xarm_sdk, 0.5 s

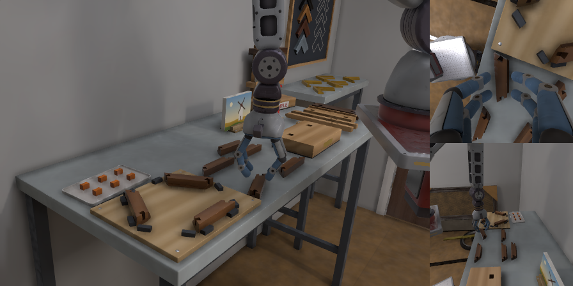R 513 -16 876, 0 0 -100, 99 -14 0, 34, tips 18 -25 146, 18 25 146, -18 25 146, -18 -25 146. Base. Camera 527 835 1252, 11 -93 -35, -99 -13 5
arm.set_servo_cartesian([512.7, -16.1, 875.7, 179.9, -0.3, 82.0])
arm.set_gripper_position(231)
arm.move_thumb(18.4, -24.9, 146.2)
arm.move_index(18.4, 25.3, 146.3)
arm.move_middle(-18.4, 25.2, 146.4)
arm.move_ring(-18.4, -25.2, 146.3)
base.move(0.0, 0.0, 0.0)

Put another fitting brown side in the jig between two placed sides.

arm.set_servo_cartesian([511.3, -19.4, 867.7, 179.9, -0.3, 82.5])
arm.set_gripper_position(232)
arm.move_thumb(18.4, -25.0, 146.1)
arm.move_index(18.4, 24.8, 146.2)
arm.move_middle(-18.4, 25.3, 146.4)
arm.move_ring(-18.4, -25.3, 146.3)
base.move(0.0, -0.1, 0.0)
